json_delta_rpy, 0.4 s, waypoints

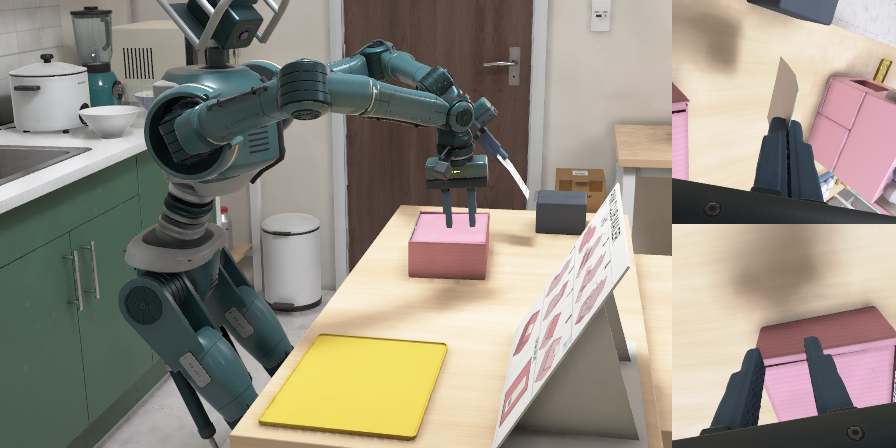R 547 -142 133, 7 15 -99, -100 -3 -7, 32. L 604 155 196, 68 0 -74, 74 -1 68, 0. Base. Camera 700 -1853 609, -22 94 -27, 98 22 -2

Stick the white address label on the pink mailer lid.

{"right": {"position": {"x": 0.0, "y": -0.1, "z": 0.1}}, "left": {"position": {"x": -75.3, "y": -142.6, "z": -6.4}, "rotation": {"roll": -0.3, "pitch": 0.1, "yaw": 2.1}}, "base": {"forward": -0.1, "left": 0.1, "turn_left": 0.0}}
